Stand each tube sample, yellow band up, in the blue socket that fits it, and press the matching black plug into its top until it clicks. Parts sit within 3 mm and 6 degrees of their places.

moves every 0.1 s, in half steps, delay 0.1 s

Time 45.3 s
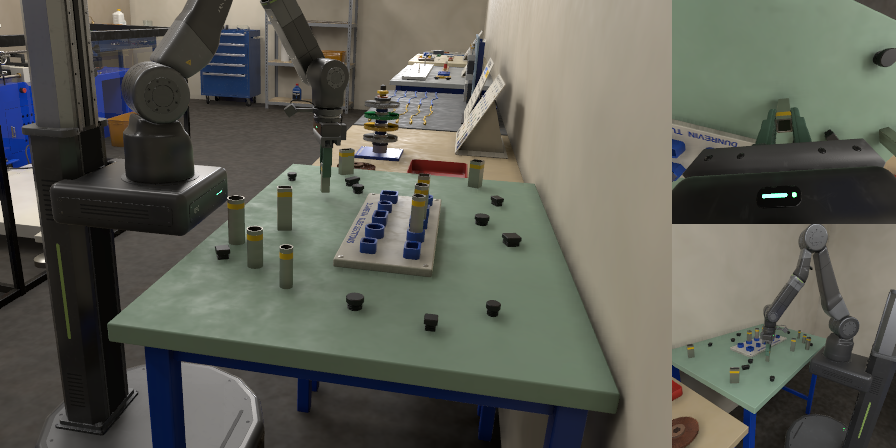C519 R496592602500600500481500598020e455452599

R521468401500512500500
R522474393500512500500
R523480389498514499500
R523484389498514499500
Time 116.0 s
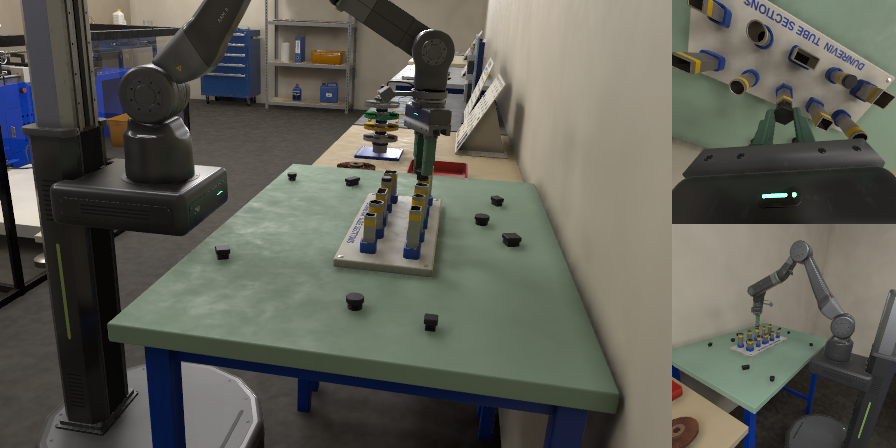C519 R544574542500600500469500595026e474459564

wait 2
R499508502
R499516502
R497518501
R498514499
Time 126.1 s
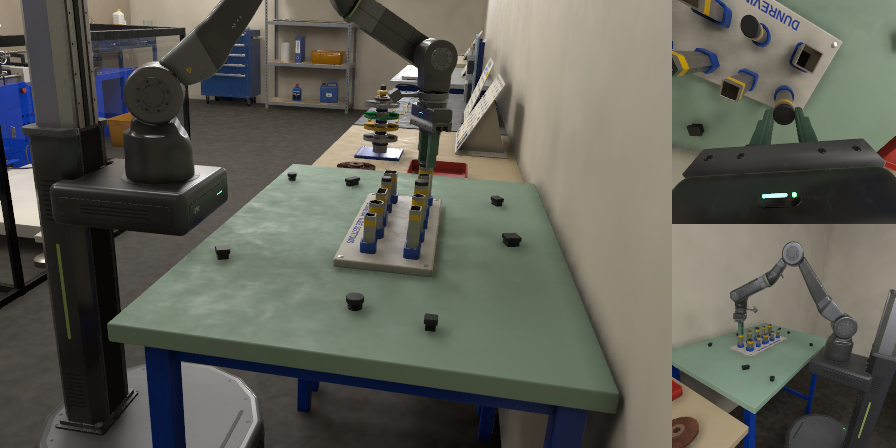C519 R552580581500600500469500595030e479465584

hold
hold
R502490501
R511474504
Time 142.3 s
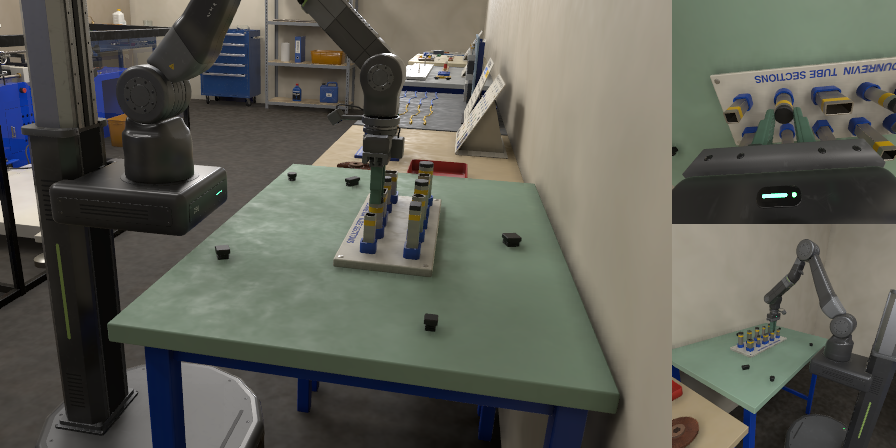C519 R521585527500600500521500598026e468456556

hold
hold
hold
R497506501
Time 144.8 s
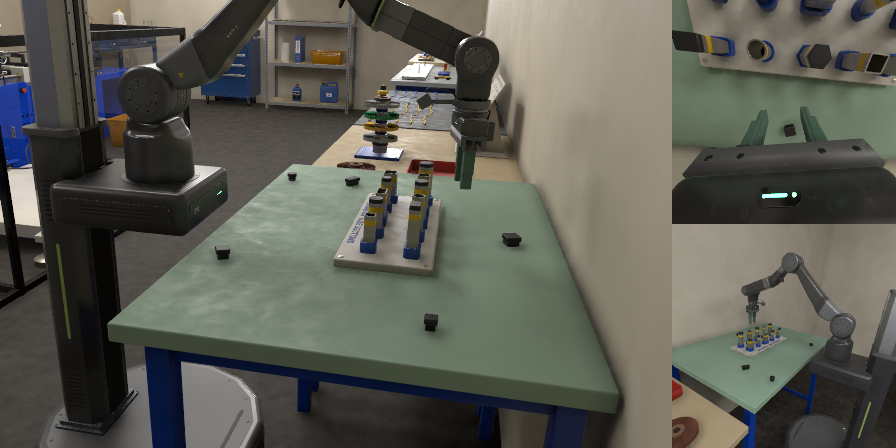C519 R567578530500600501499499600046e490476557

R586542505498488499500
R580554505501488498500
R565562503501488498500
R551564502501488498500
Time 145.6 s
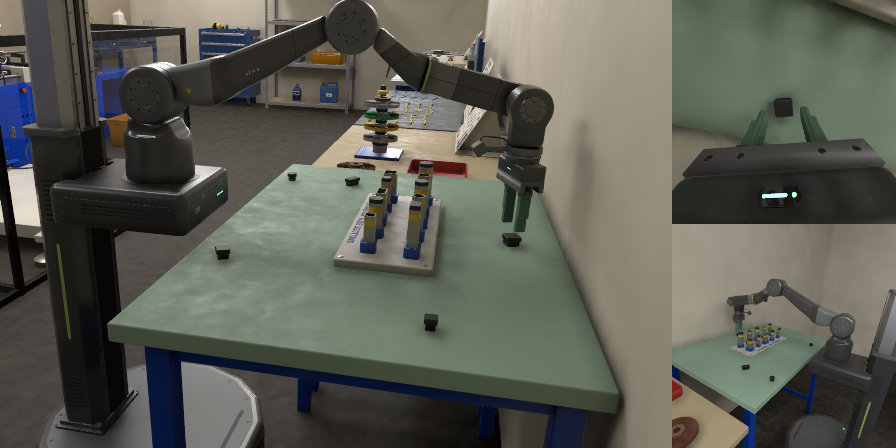C519 R590598531500600500485500599046e506506557

R497498501500500500500
hold
hold
R498518499
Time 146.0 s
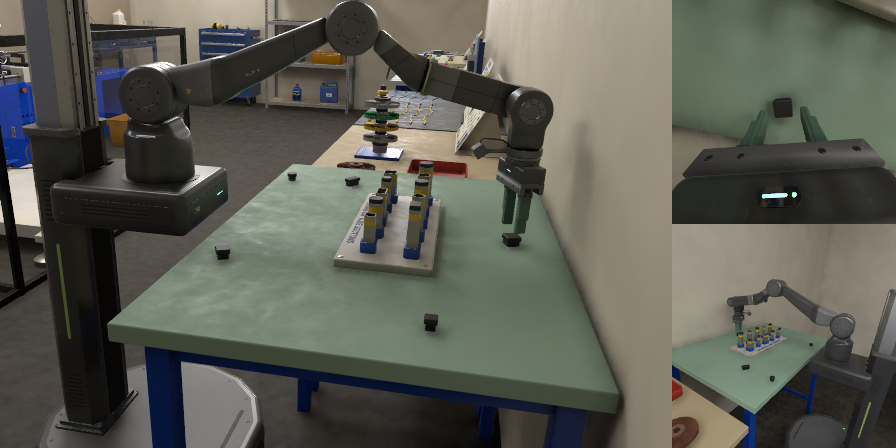C519 R590598531500600500485500599046e506507558

R498534499
R498528499
R498508499
hold
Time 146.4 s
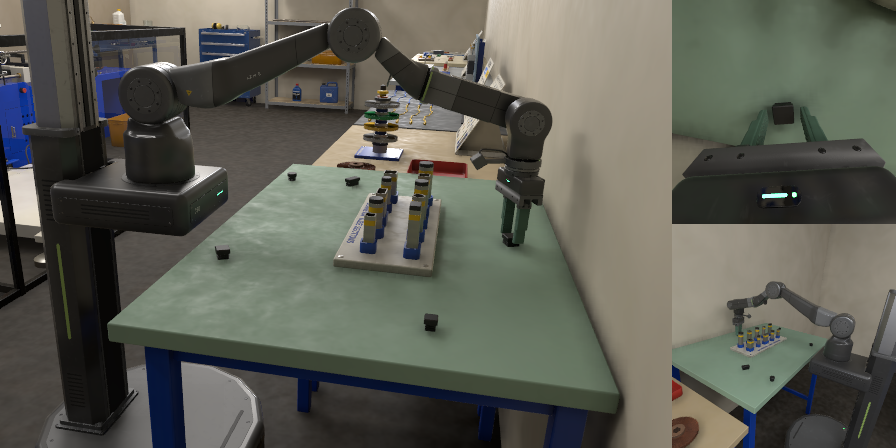C519 R590604531500600500485500599046e507510557

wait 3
R497498501500502500460
R497498501500502500460
R498498499500500500460
hold
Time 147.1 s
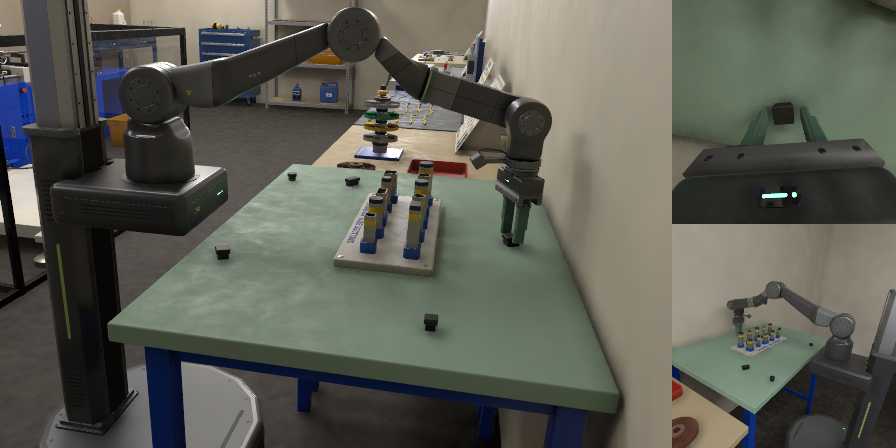C519 R590603531500600500485500599046e507510557

hold
R497498501500500500471
hold
hold
R497488503
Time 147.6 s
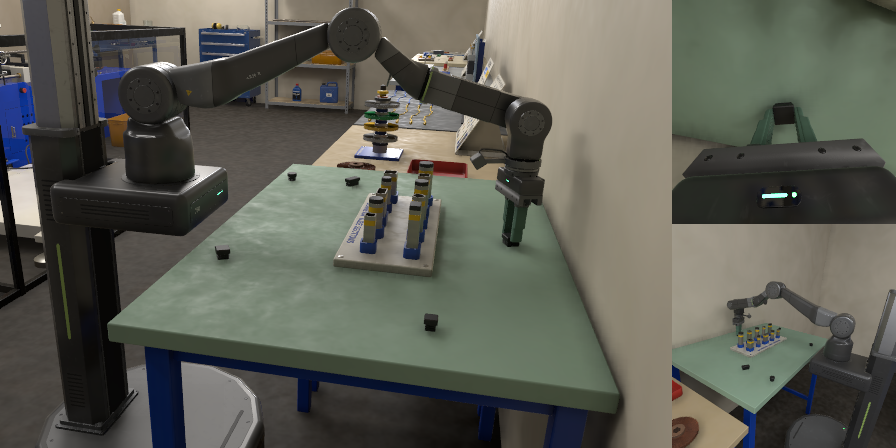C519 R589603531500600500485500599029e507510557

R494468504
R484444513501504498500
R473430526500508500500
R460422538500510500500
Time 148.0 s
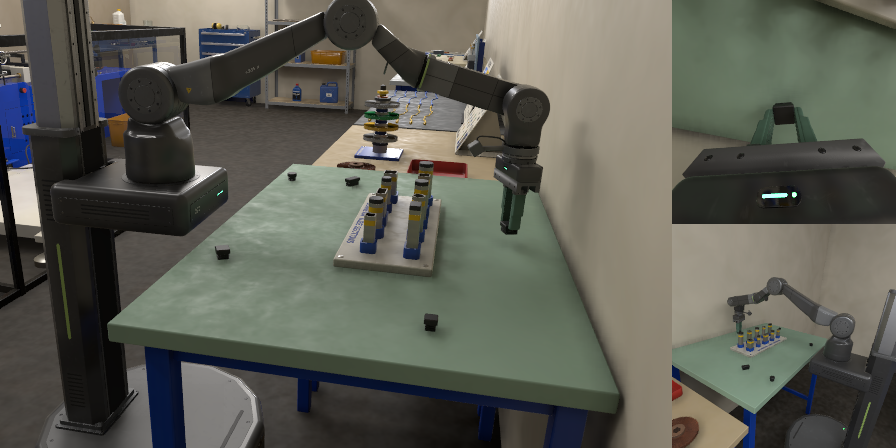C519 R587593534500600500488500599029e504500559

R450424547500510500500
R443430553500510500500
R437442559499512502500
R433452564501512503500
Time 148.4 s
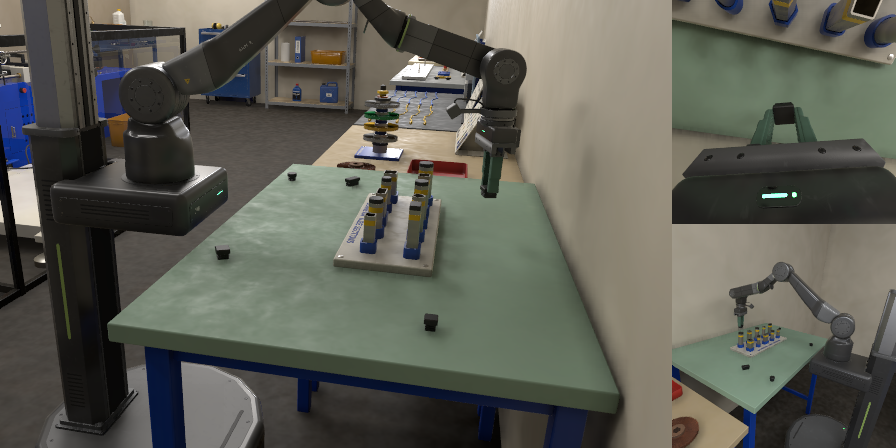C519 R577580543501600500495500600029e496485564

R429460567502512501500
R429470569500512500500
R426480570500512500500
R425486572501510503500
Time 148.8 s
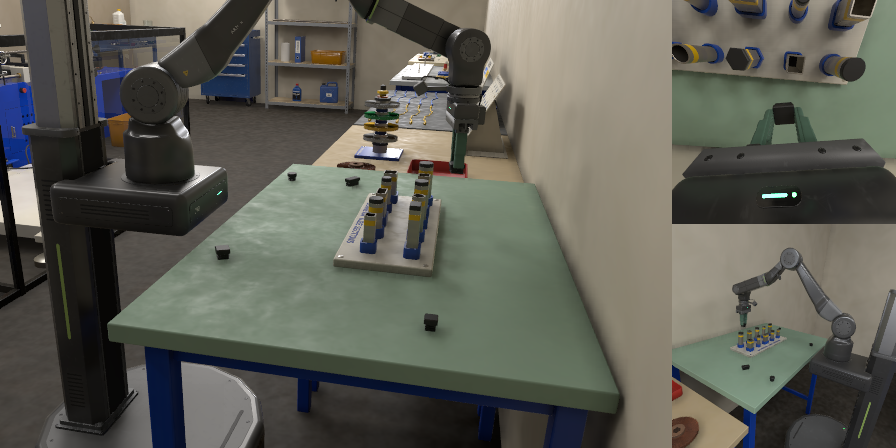C519 R562573558501600500504500600029e484469571

R424492572501510503500
R424496572500510500500
R424498572500512500500
R427506568502512501500
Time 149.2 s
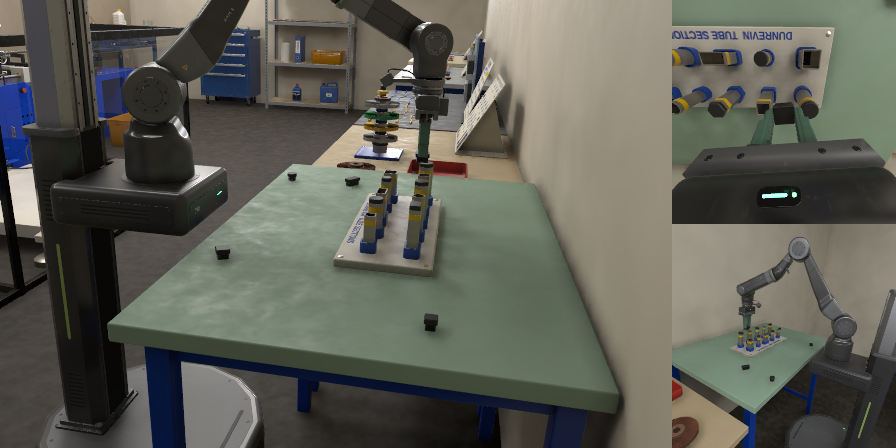C519 R544572575500600500513500599029e470457580

R434518561502510501500
R451528545500508500500
R470534527500506500500
R485528511
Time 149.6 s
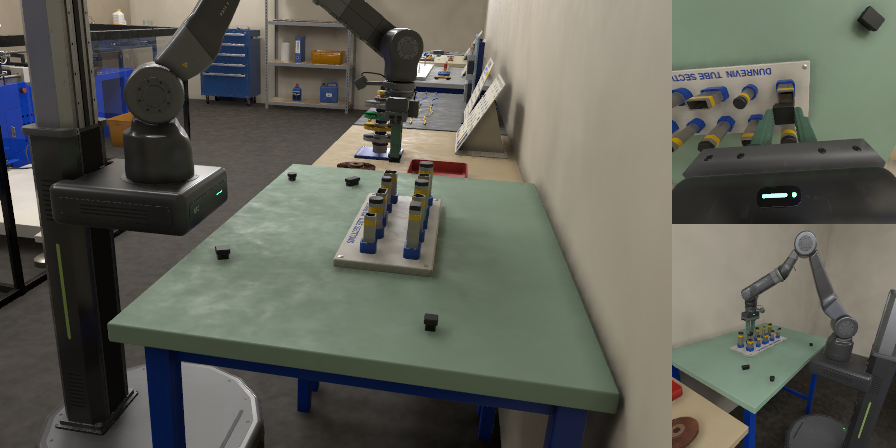C519 R534576585500600500519500598029e466454585

R492512503502502501500
hold
R498498499
hold
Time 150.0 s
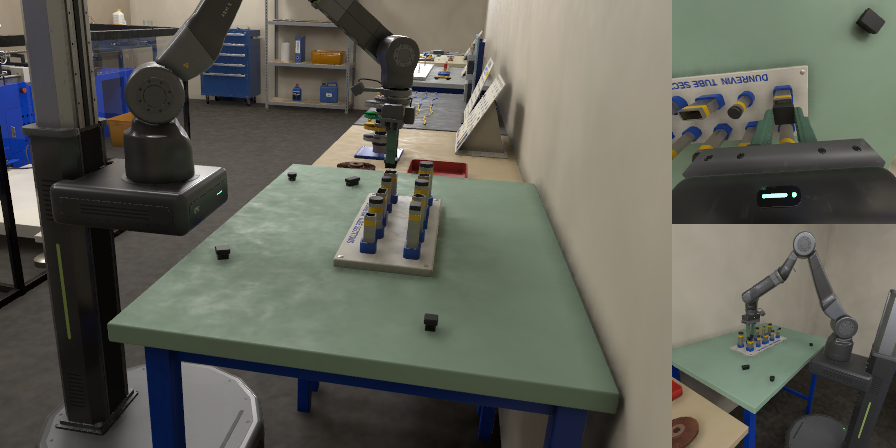C519 R533579586500600500520500598029e467455586

hold
R499498497
hold
R499498497
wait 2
R498508499
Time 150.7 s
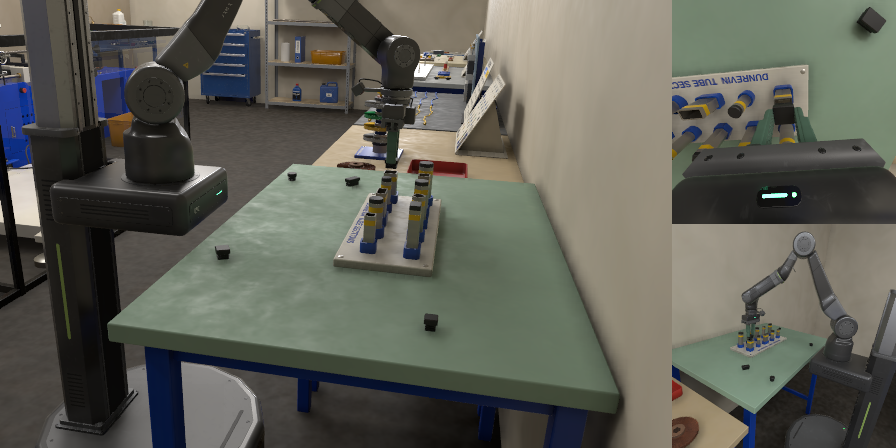C519 R533579586500600500520500598029e467456586

R498516499
R497518497
R497514497
R497516497
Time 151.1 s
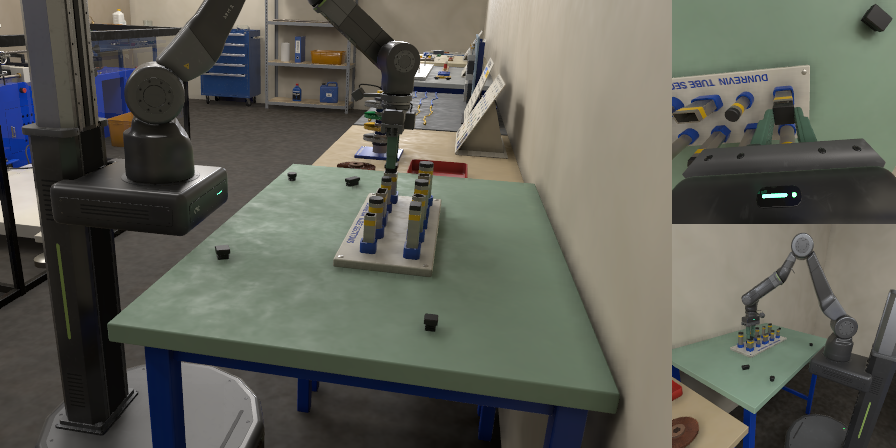C519 R533583585500600500520500598029e469457586

R498520499
R498518499
R498516499
hold
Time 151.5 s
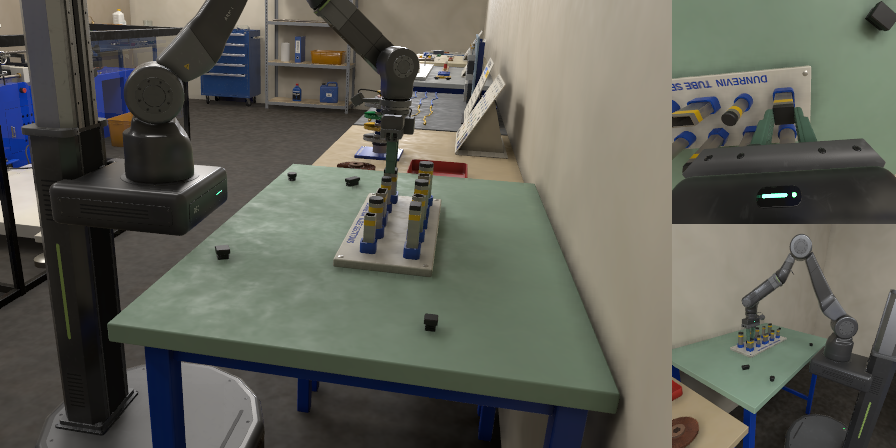C519 R533585585500600500520500598029e470458586

R498514499
R498500499
R498488499
R498484499
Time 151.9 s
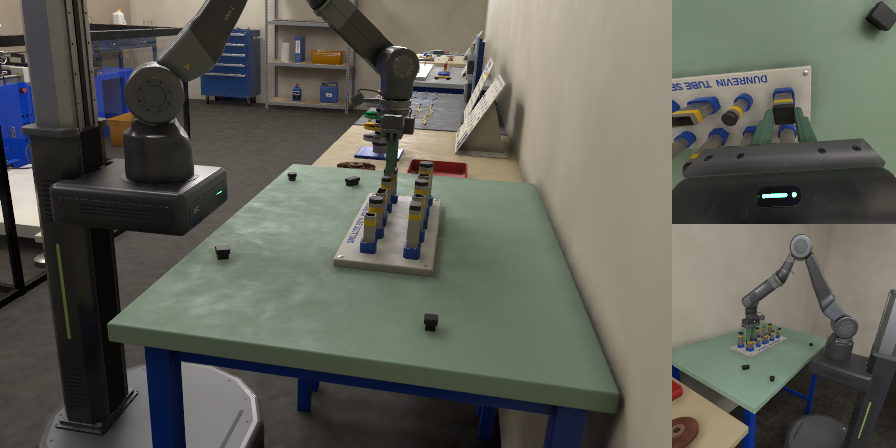C519 R533585585500600500520500598029e470458586

hold
hold
hold
R498504499
R498512499
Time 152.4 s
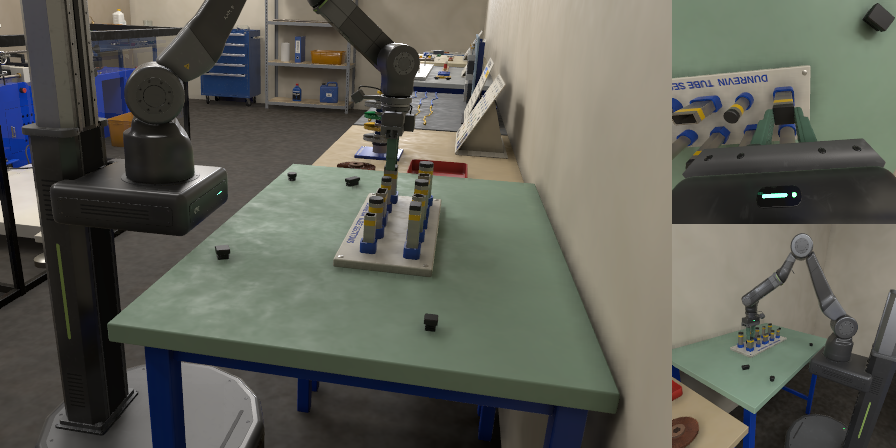C519 R533583585500600500520500598029e469457586

hold
hold
hold
hold
R499500497498500499527
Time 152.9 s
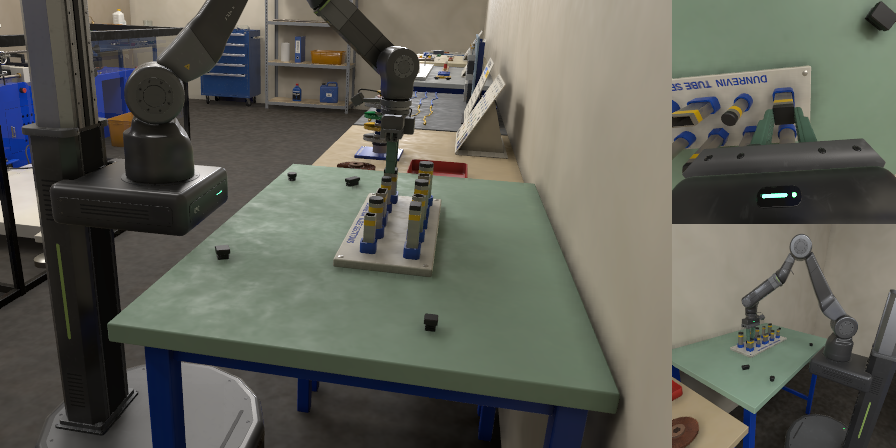C519 R533585585500600500520500598029e470458586

hold
hold
hold
hold
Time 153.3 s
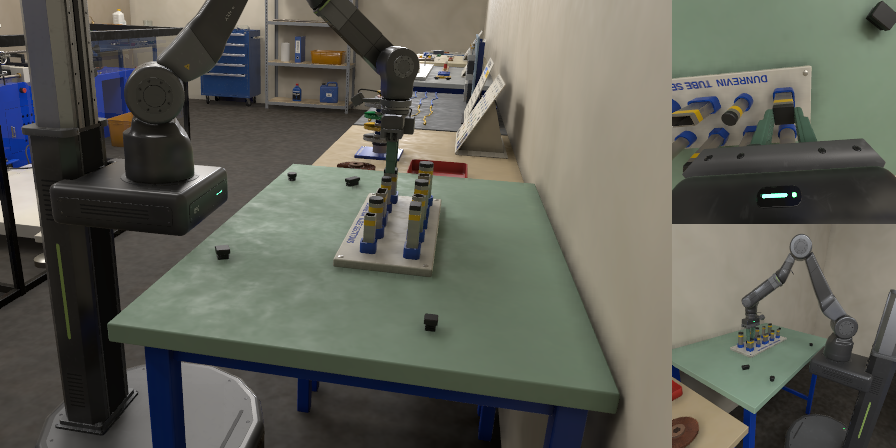C519 R533585585500600500520500598037e470458586

hold
R495486502500502500500
R495466507502504501500
R488458525503510499500
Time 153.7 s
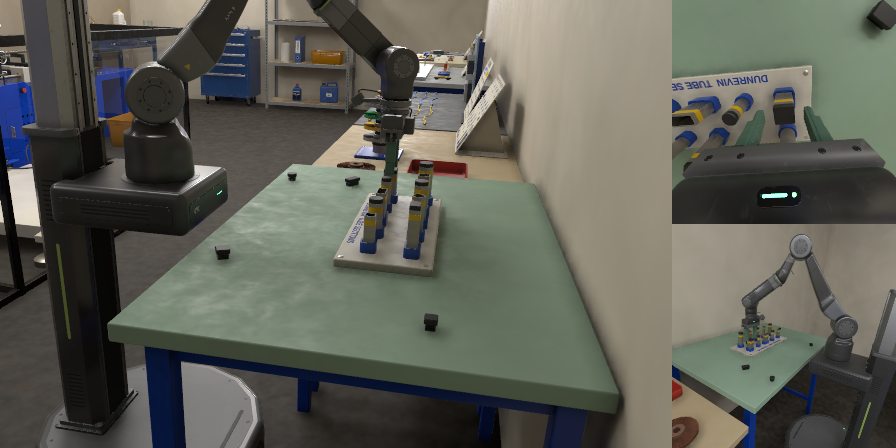C519 R533584585500600500521500598056e470458586

R474470557500518500500
R463484580500524500500
R459494591500526500500
R456504592500528500500
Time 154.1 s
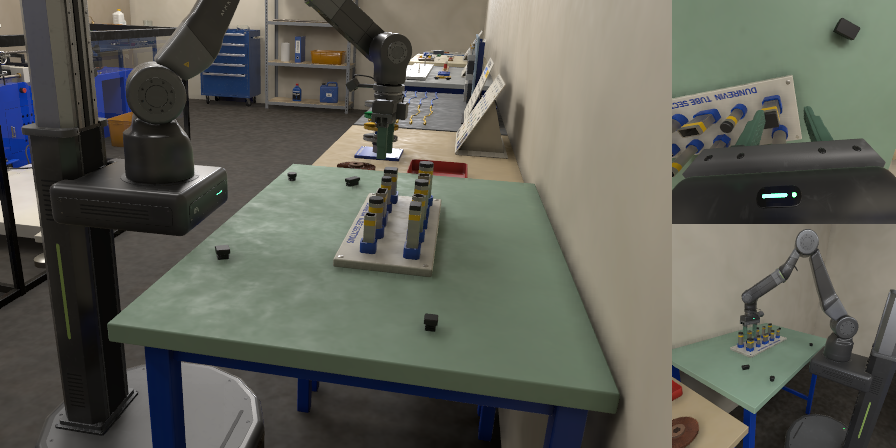C519 R529578596500600500532500595056e463454590

R456514594500528500500
R457526591500528500500
R461540586502528501500
R466552573502526501500
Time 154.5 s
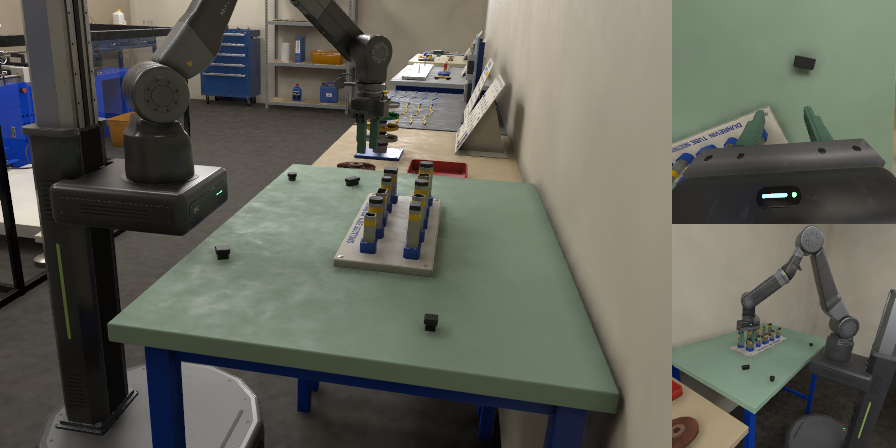C519 R519581616500600499551500586056e459454601

R472564556500524500500
R481562540501522498500
R487552523503516499500
R492532510502510501500
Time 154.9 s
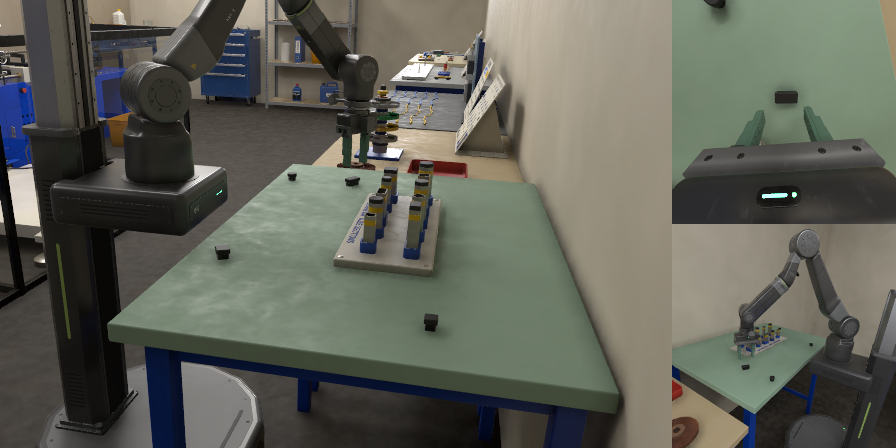C519 R514594630500600499566500575056e462461612

R497514503
hold
hold
hold
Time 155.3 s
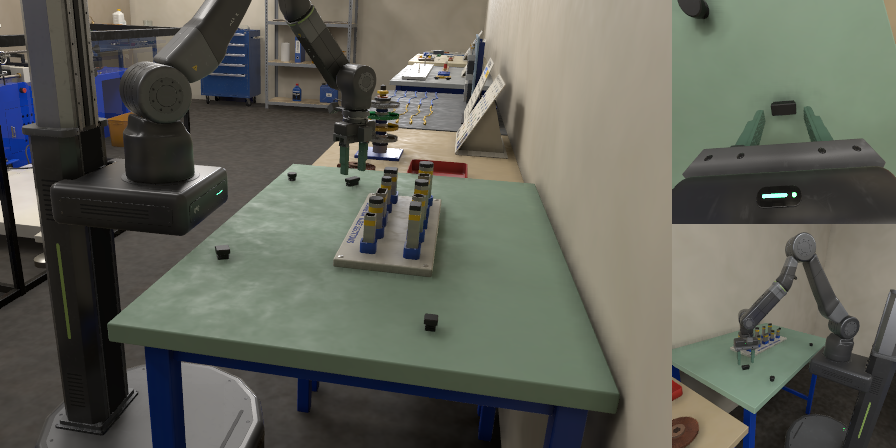C519 R513598631500600500569500572056e464463614

R499518497
R498534499500502500500
R498528499
hold
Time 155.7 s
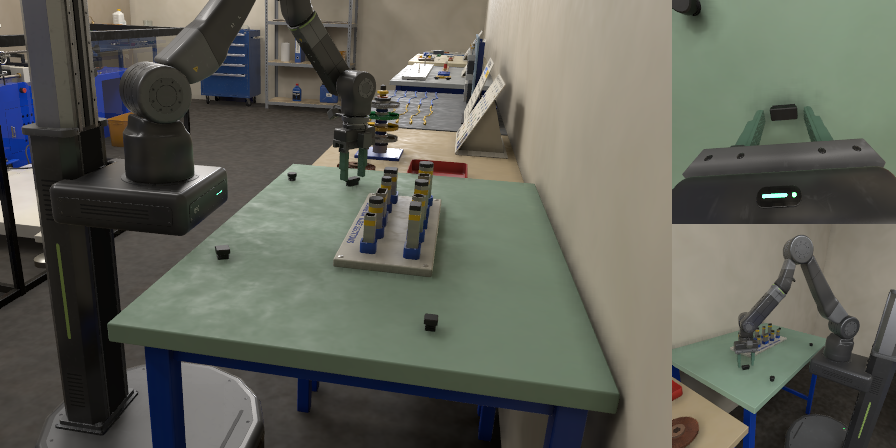C519 R513603631500600500570500571056e466466616

hold
hold
R498498499501500498460
R498500499501500498460
R498498499500500500460
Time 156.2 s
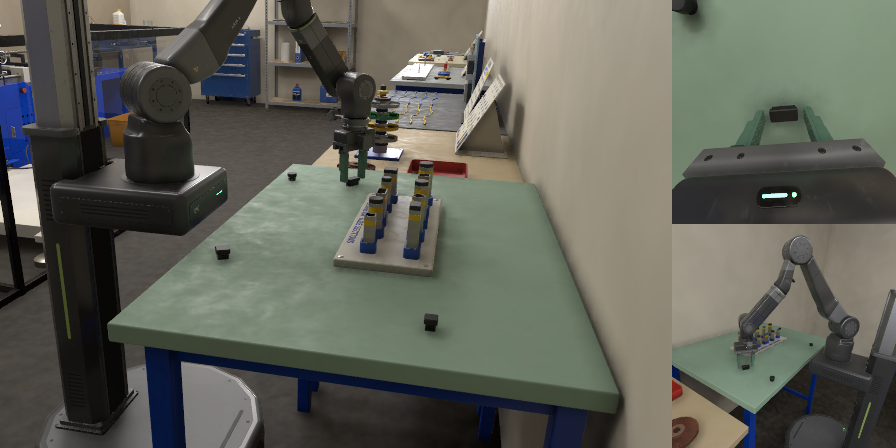C519 R513603631500600500570500571056e466466616

hold
hold
R499500497500500500461
R499496497
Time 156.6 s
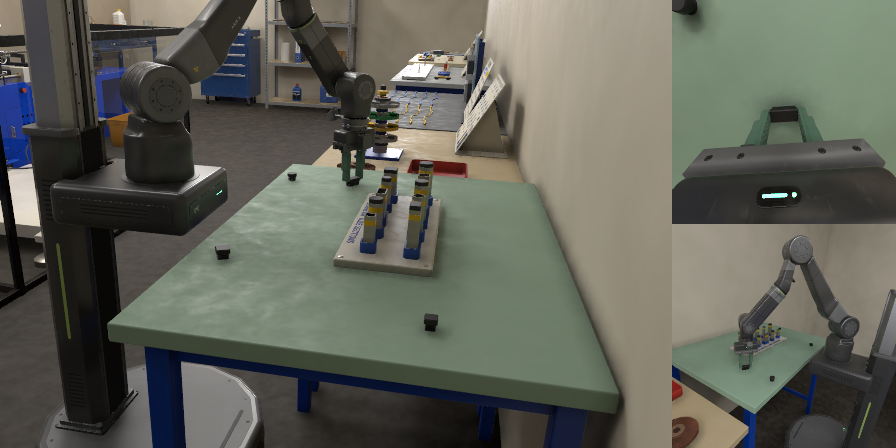C519 R513603631500600500570500571039e466466616

R498478493500498500500
R499458485500496500500
R503440465500490500500
R505432446500486500500
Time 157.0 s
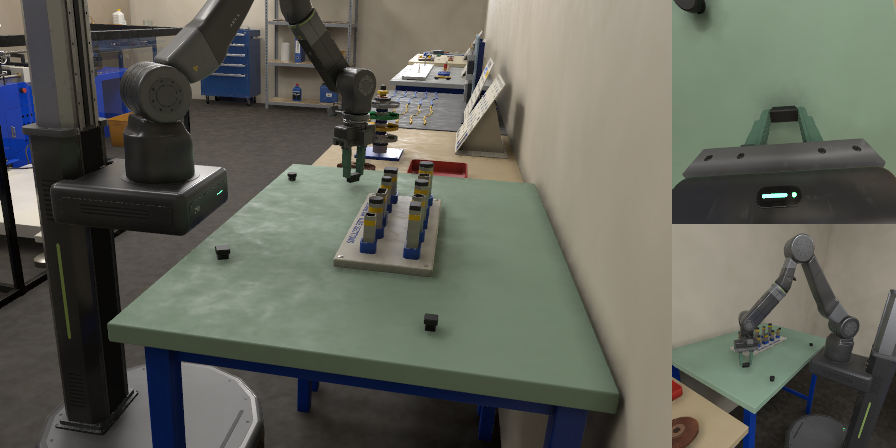C519 R513599630500600500569500573039e464463614

R508432428500484500500
R510438418500482500500
R511446410500482500500
R510454405500482500500
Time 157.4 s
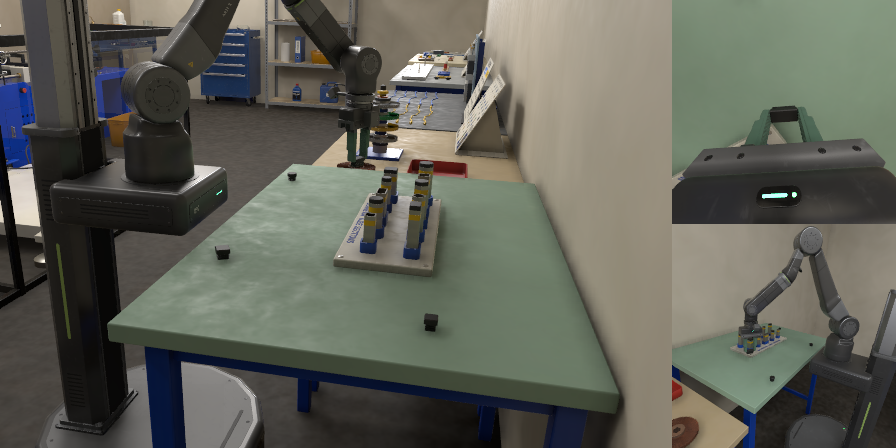C519 R515585616500600500560500580039e459454601

R510464401498482499500
R511472399498482499500
R511478397498482499500
R512484395500482500500
